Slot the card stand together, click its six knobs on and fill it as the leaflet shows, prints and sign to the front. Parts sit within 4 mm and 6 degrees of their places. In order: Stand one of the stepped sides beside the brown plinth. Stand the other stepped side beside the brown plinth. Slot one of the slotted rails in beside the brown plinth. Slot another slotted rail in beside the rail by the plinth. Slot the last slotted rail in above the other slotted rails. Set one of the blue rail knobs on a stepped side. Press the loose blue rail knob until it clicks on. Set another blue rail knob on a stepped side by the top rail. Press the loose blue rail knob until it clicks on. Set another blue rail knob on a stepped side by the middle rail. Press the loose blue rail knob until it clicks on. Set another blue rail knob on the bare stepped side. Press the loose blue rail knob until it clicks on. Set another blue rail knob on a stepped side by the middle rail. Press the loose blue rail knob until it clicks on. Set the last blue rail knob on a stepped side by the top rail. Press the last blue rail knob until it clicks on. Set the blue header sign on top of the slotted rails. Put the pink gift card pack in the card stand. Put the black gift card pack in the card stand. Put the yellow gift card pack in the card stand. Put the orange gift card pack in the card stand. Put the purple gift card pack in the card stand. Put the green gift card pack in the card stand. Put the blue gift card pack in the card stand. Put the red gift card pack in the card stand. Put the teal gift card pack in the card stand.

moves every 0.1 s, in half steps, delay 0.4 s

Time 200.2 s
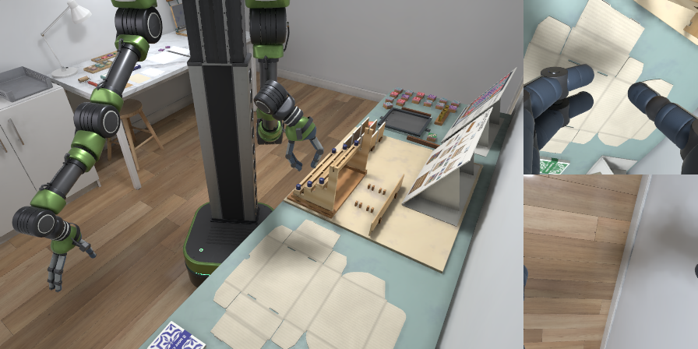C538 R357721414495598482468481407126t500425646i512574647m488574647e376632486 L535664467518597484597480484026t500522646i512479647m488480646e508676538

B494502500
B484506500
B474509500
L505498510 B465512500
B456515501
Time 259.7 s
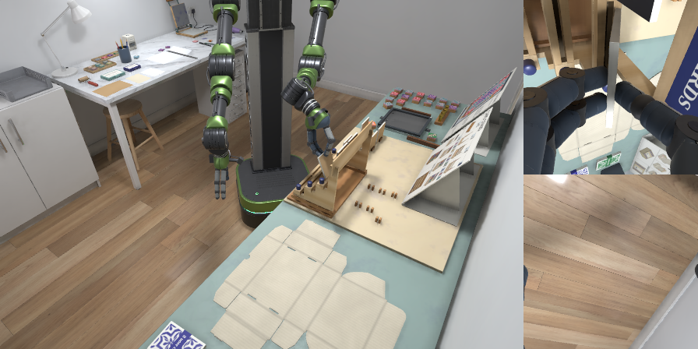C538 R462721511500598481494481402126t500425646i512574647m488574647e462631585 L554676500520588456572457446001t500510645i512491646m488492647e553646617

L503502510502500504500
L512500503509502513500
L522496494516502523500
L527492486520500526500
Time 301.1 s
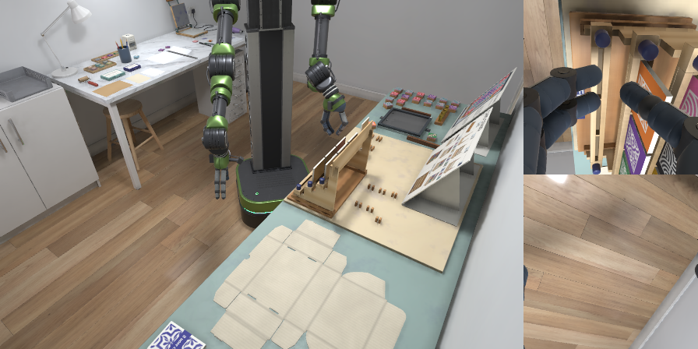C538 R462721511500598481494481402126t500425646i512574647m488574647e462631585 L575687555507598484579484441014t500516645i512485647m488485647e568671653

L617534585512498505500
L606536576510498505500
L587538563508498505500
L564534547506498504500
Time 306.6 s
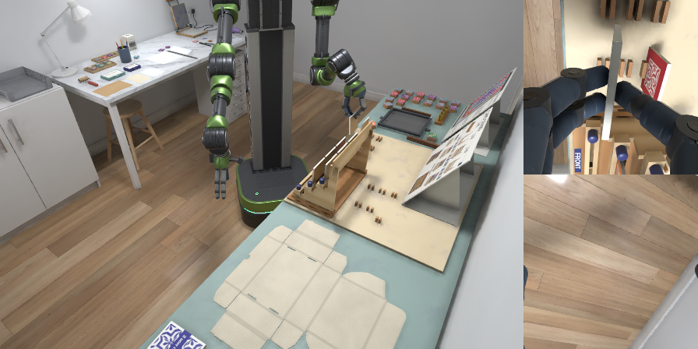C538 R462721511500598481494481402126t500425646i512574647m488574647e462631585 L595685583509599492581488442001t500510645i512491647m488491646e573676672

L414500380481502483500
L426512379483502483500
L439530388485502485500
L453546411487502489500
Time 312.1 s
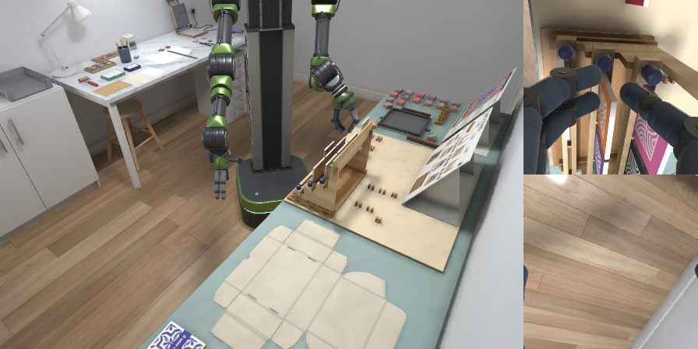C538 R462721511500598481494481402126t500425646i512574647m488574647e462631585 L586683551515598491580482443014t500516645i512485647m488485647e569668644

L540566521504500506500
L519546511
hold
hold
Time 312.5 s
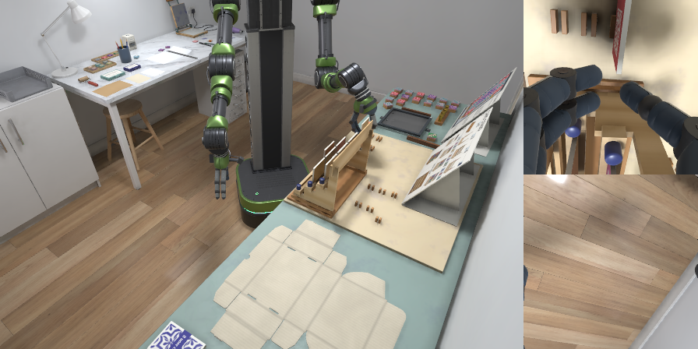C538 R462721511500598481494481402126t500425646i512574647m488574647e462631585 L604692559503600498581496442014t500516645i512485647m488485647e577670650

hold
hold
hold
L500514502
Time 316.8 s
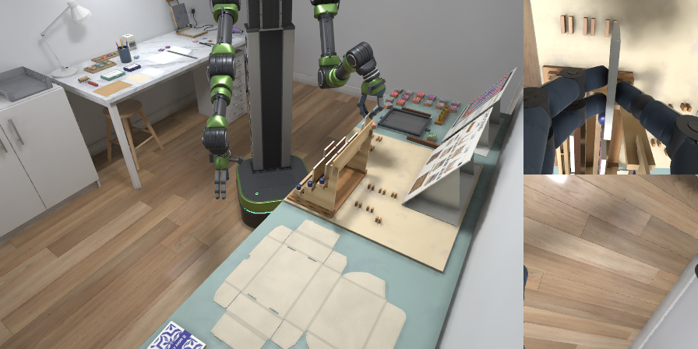C538 R462721511500598481494481402126t500425646i512574647m488574647e462631585 L606670559502600498581497441002t500510645i512491647m488492647e580666641

L369472438480500481500
L369474438480500481500
L369474438480500481500
L369476438480500481500
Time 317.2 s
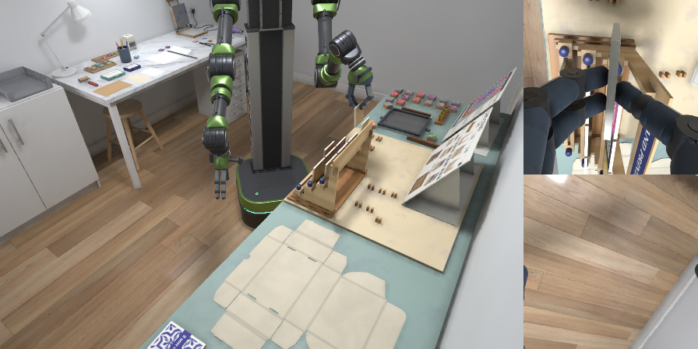C538 R462721511500598481494481402126t500425646i512574647m488574647e462631585 L591658552510599491581487442002t500510645i512491647m488492647e573662633

L373488440482502481500
L381514445483502483500
L404552455485502487500
L431590469489500491500
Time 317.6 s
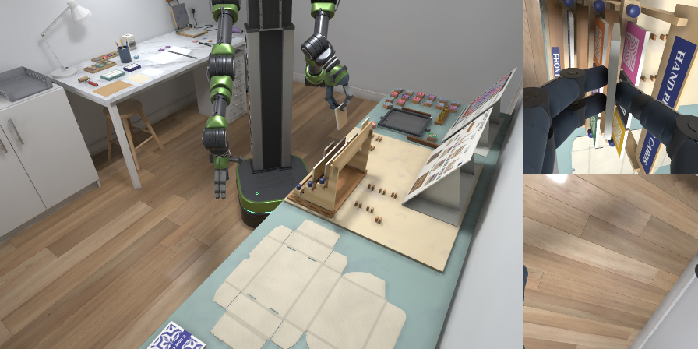C538 R462721511500598481494481402126t500425646i512574647m488574647e462631585 L571654541520596481579473445002t500510645i512491647m488492647e562658629

L459620483494500494500
L477638492
L490638497
L494632500498502500500
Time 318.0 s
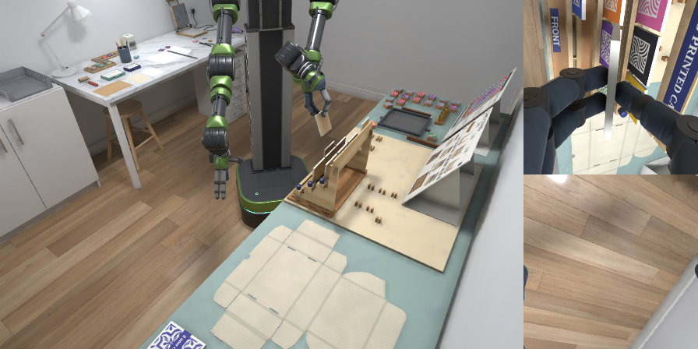C538 R462721511500598481494481402126t500425646i512574647m488574647e462631585 L553657532528592473575461447002t500510645i512491647m488492647e551655627

L496614502
L498594502
L500564502498500500500
L502536502
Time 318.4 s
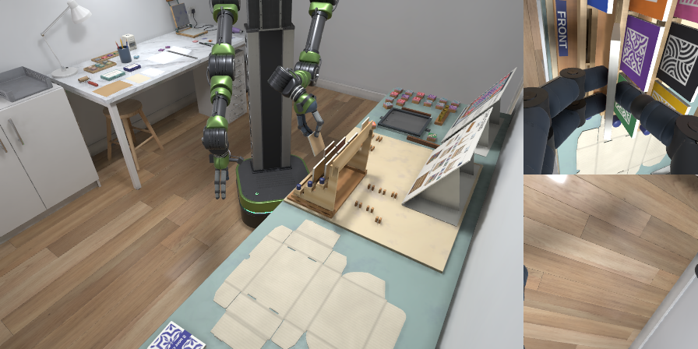C538 R462721511500598481494481402126t500425646i512574647m488574647e462631585 L549678530531591472575459448002t500510645i512491647m488492647e551658632

L502516504
hold
hold
hold
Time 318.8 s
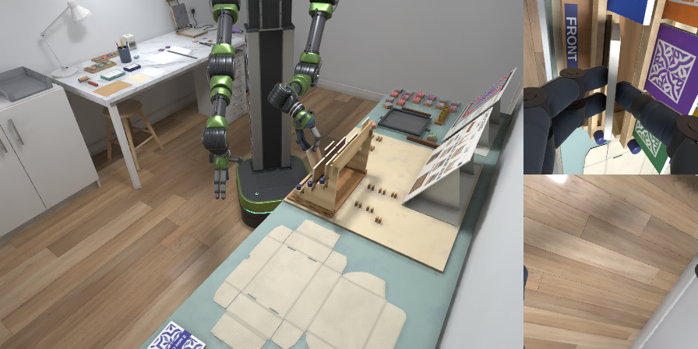C538 R462721511500598481494481402126t500425646i512574647m488574647e462631585 L548693530530591471574458448002t500510645i512491647m488492647e551660635

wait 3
L502496502
hold
hold
L504504502502502500500
L504508500502502498500
L504512502502502498500
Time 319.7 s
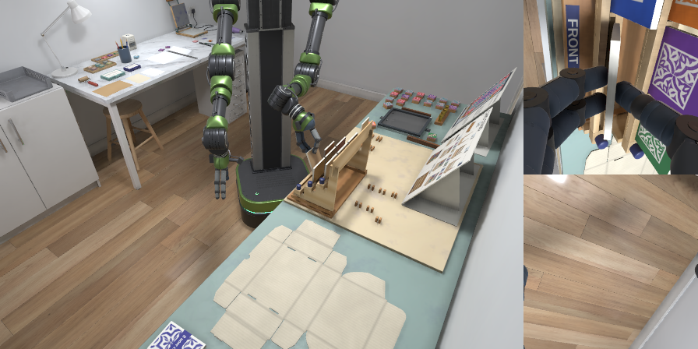C538 R462721511500598481494481402126t500425646i512574647m488574647e462631585 L548694530531591471574458448002t500510645i512491647m488492647e552660635

L500508502
L498506506
L499504510
L501504512502502502500
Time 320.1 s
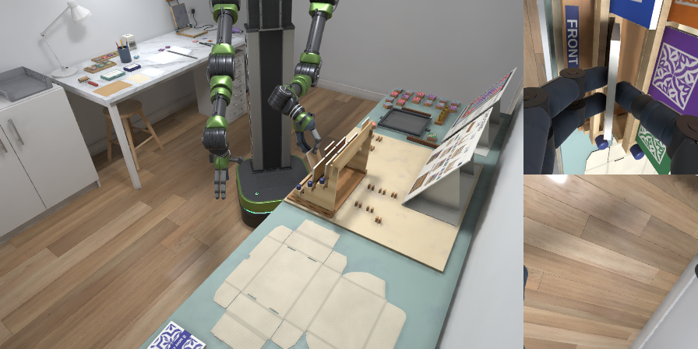C538 R462721511500598481494481402126t500425646i512574647m488574647e462631585 L549694530531591471574458447002t500510645i512491647m488492647e552660635

L503502510502502506500
L510498503509500515500
L520496494516500523500
L525494486520500526500
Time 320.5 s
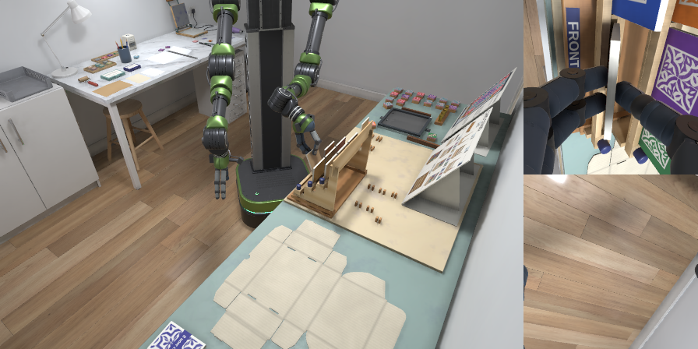C538 R462721511500598481494481402126t500425646i512574647m488574647e462631585 L548696530531591471573458447002t500510645i512491647m488492647e552661635

L529496482520500522500
L524500480515500511500
L522504478508498497500
L516510479501498486500
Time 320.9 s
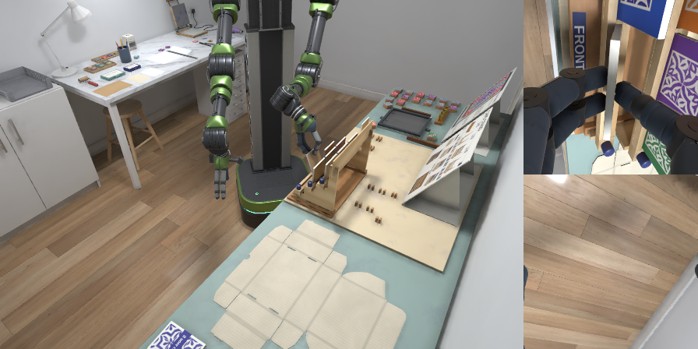C538 R462721511500598481494481402126t500425646i512574647m488574647e462631585 L549696531526593475576465445001t500510645i512491647m488492647e553661635

L513512483497500482500
L507508489497500484500
hold
hold
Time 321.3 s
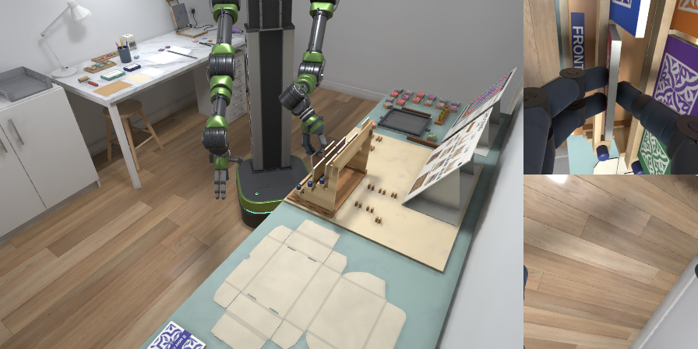C538 R462721511500598481494481402126t500425646i512574647m488574647e462631585 L553696528518597484578476442002t500510645i512491647m488492647e555657629

L502500502498500498500
L502500502
hold
Lt500493497i500504498m500504499
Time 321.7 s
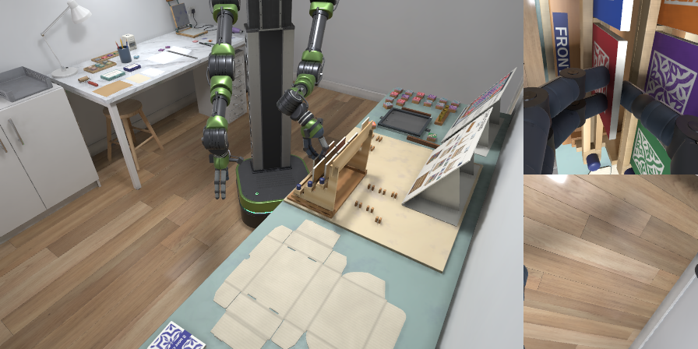C538 R462721511500598481494481402126t500425646i512574647m488574647e462631585 L554698525526595483576469443002t500511646i512491646m488492646e554655627

Lt500498499i500501500m500501500
Lt500501500i500499500m500499500
Lt500502500i500498500m500498500
Lt500503500i500496500m500496500
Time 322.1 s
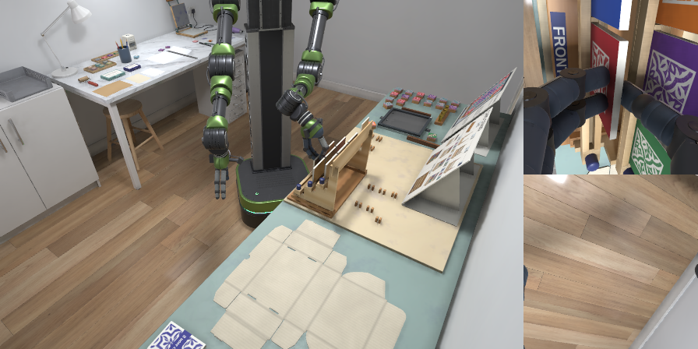C538 R462721511500598481494481402126t500425646i512574647m488574647e462631585 L554698525526595482576468443002t500511646i512492646m488492646e553655627

Lt500504499i500495500m500495500
hold
Lt500501500m500497500
L502494504
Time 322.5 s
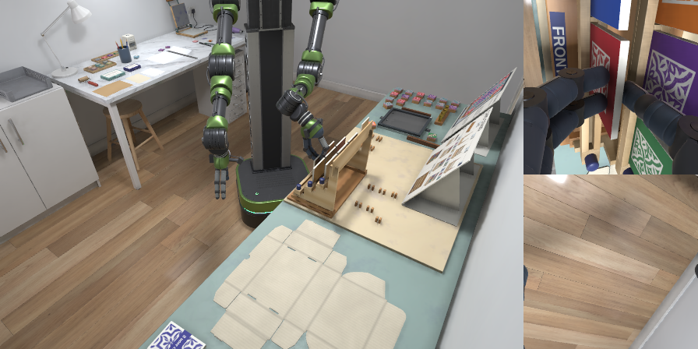C538 R462721511500598481494481402126t500425646i512574647m488574647e462631585 L554698525527595482576468443006t500514646i512490646m488490646e554655627

L503470508
L507446515500500502500m500499500
L518436547500502504500
L530440580501502508500
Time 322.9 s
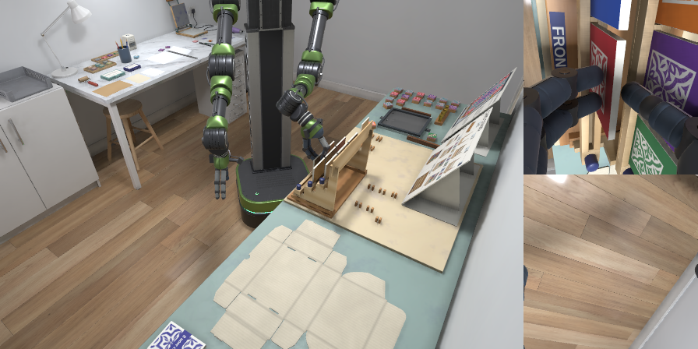C538 R462721511500598481494481402126t500425646i512574647m488574647e462631585 L554698525527595482576468443014t500517646i512486646m488486646e554655627

L541460611501502510500
L548476627503500512500
L551492634503500514500
L551504636503500514500
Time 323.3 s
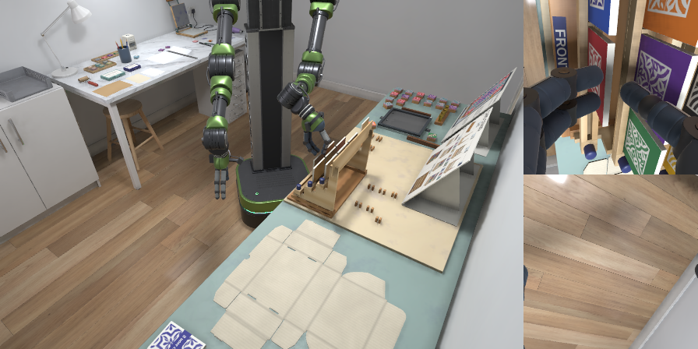C538 R462721511500598481494481402126t500425646i512574647m488574647e462631585 L556691528525595482576469443014t500516646i512486646m488485646e554657629

L553510636503500514500
L557514636503500512500
L565516631503500512500
L572516627503500514500
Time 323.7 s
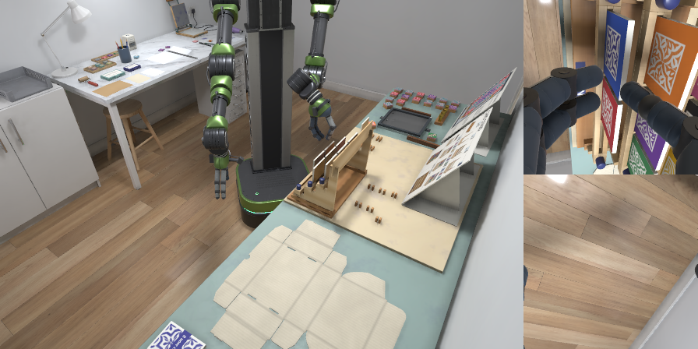C538 R462721511500598481494481402126t500425646i512574647m488574647e462631585 L563687547519597482578474442014t500516646i512486646m488485646e560667643

L582516620503500514500
L589516615501500514500
L599516606501500514500
L604516600501500514500
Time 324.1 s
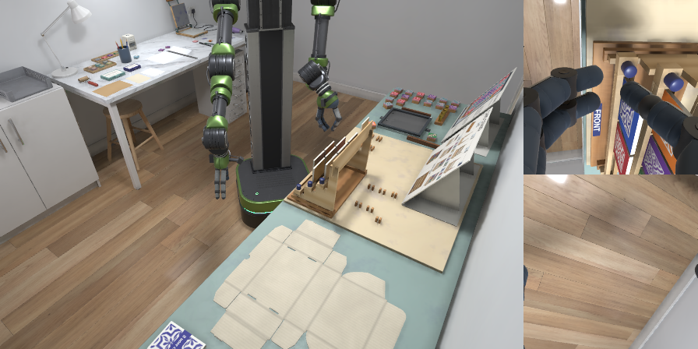C538 R462721511500598481494481402126t500425646i512574647m488574647e462631585 L571690568512598483579480442014t500516646i512486646m488485646e567674662

L610516592501500512500
L613518587501500512500
L615520585501500512500
L615520583501498512500
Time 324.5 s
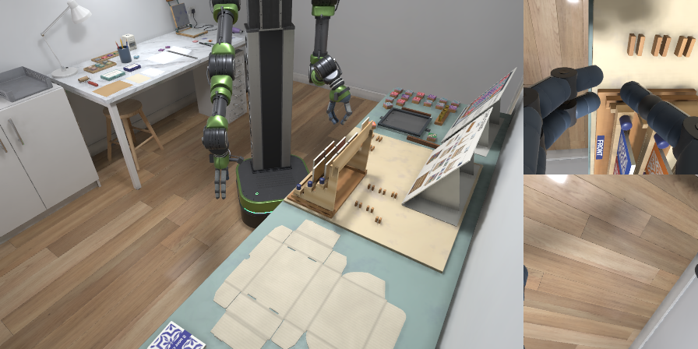C538 R462721511500598481494481402126t500425646i512574647m488574647e462631585 L586692585504599484580487441014t500516646i512486646m488485646e572677681

L609522578501498510500
L598524570501498510500
L579526556501500508500
L560526543
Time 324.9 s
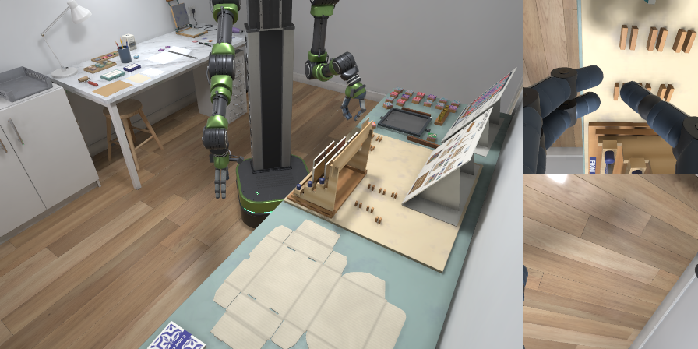C538 R462721511500598481494481402126t500425646i512574647m488574647e462630585 L603695599496599485581494441014t500516646i512486646m488485646e570676693

L536520527
L519512517
hold
hold
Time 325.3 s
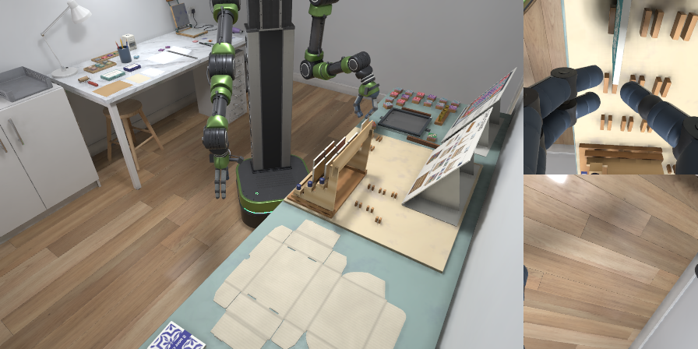C538 R462721511500598481494481402126t500425646i512574647m488574647e462630585 L618699609491598485581499442014t500516646i512486646m488485646e566676695

hold
hold
hold
hold
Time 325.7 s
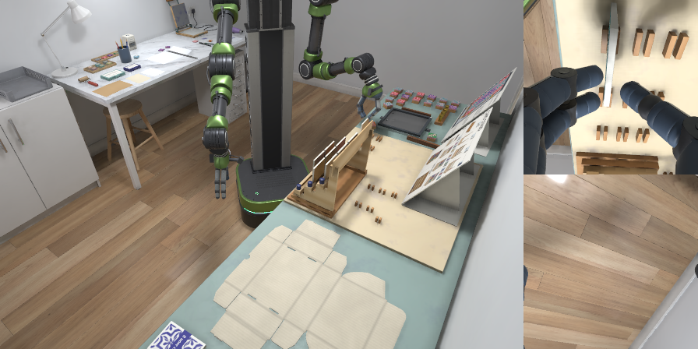C538 R462721511500598481494481402126t500425646i512574647m488574647e462630585 L621701612490598485581499442014t500516646i512486646m488485646e564676695

L498500500
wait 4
L498514502500500502500
L498528502
L498536502
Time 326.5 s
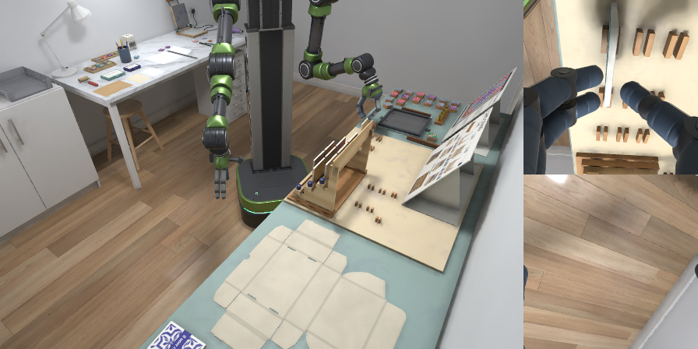C538 R462721511500598481494481402126t500425646i512574647m488574647e462630585 L621701611490598485581499442014t500516646i512486646m488485646e564676696

L498534502
L498530502
L500524502
L500518502
hold
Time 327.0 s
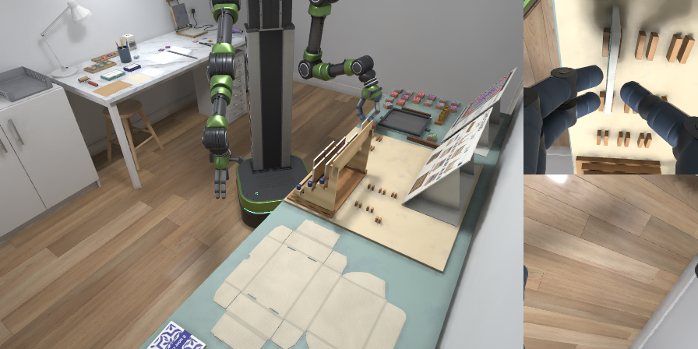C538 R462721511500598481494481402126t500425646i512574647m488574647e462630585 L621705611490598486581500442014t500516646i512486646m488485646e564676696

hold
hold
hold
Lt500495499i500503500m500504500
